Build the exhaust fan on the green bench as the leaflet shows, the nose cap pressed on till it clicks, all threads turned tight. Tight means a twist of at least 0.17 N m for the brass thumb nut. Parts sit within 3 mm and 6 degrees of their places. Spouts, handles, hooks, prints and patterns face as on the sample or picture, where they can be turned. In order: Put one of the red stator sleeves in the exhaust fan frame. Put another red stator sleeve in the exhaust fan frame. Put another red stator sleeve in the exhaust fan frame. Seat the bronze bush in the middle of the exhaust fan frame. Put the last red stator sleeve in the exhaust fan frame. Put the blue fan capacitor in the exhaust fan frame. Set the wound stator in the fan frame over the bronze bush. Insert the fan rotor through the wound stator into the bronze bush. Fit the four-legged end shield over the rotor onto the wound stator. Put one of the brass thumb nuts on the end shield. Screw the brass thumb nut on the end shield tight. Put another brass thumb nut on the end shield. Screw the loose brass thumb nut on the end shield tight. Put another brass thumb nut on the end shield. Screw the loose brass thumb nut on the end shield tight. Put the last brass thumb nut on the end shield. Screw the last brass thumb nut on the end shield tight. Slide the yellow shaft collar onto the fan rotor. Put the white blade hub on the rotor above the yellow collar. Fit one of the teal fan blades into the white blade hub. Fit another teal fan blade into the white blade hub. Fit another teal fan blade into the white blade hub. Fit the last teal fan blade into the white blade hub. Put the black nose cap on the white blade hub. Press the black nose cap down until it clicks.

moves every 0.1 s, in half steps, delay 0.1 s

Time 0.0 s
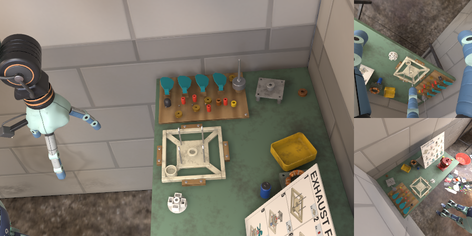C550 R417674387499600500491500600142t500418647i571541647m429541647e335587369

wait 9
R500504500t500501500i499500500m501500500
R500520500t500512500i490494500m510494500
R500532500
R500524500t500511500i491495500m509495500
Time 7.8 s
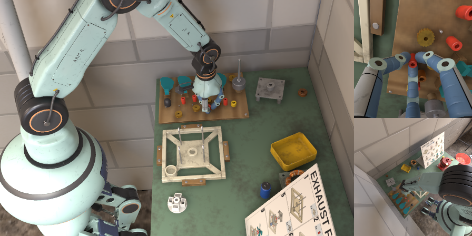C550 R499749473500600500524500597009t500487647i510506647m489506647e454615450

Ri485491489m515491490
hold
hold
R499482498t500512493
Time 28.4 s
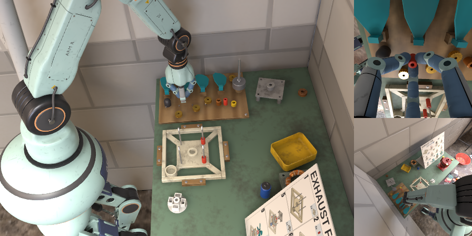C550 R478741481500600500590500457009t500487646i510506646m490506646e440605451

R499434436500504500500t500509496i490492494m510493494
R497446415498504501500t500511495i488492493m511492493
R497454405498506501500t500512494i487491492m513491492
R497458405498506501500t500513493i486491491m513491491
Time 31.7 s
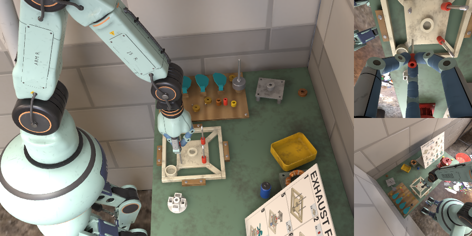C550 R476729421500600499585500447008t500487646i510505646m490506646e428594426

R499536498i488489491m511490492
R500550500
R500554500
R500556500
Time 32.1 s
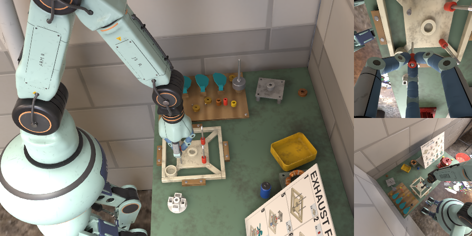C550 R476737421499600499585500447008t500487646i511505646m490505646e437598426

R500554500
R500546500
R499534498
R499518498
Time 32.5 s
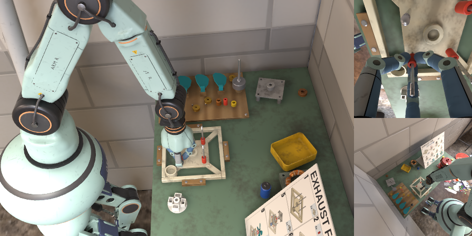C550 R476748421499600499585500447008t500487646i511504646m490505646e447604425

R500506500i488491492
hold
hold
R500500500t500507497i494495497m506495497
R500498500t500500501i500499500m501500500
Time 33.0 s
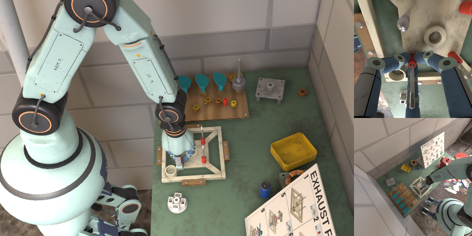C550 R476749421500600499585500447008t500487646i511504646m490505646e447604425

R500498500t500498500i502501500m498501500
Rt500496500i503502500m496502500
Rt500495499i505503500m494503500
Rt500495499i505504500m494503500
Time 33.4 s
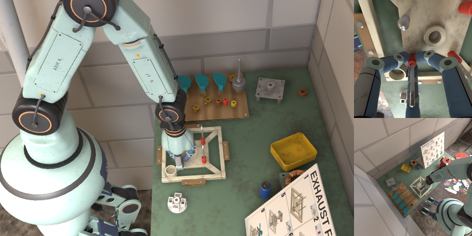C550 R476749421500600499585500447014t500484647i513506646m488507646e447604425

Rt500497500m496503500
R500496500t500498500m497502500
R500480500i501502501
R500458500
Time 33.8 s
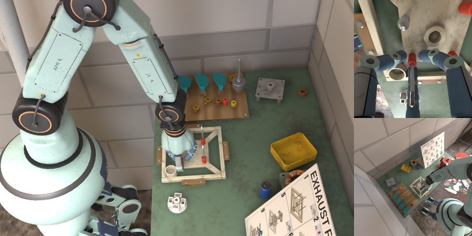C550 R476748421500600499585500447024t500479646i517509646m483510646e445603425

R498432501
R498414501
R503408507500498500500
R512412521500494500500
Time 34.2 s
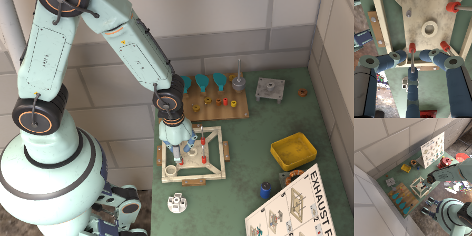C550 R476732422500600499585500448026t500479646i518511647m482510646e429594426

R528436549500486500500
R540464575501478502500
R547480587501472502500
R549486588500470500500
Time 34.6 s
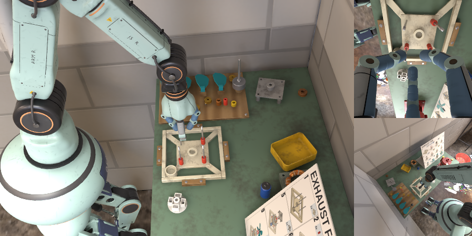C550 R483720434500600499591500459026t500479646i518511647m482510646e425593430

R547490589502468499500
R546494590503468501500
R548498591502468499500
R550502590502468499500
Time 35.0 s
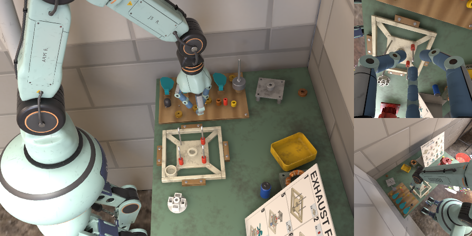C550 R493718453500600499598500482026t500479646i518511647m482510646e433597436

R547506589502468499500
R547512587502470499500
R544528580502476499500
R536546565502480499500
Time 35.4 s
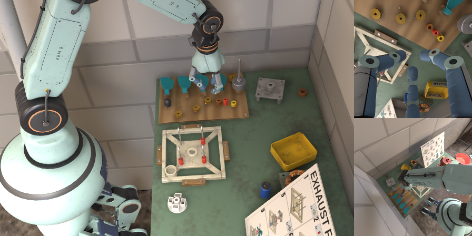C550 R504720473500600499600500505026t500479646i518511647m482510646e443604445

R521568537
R507582512
R500572500
R499548498
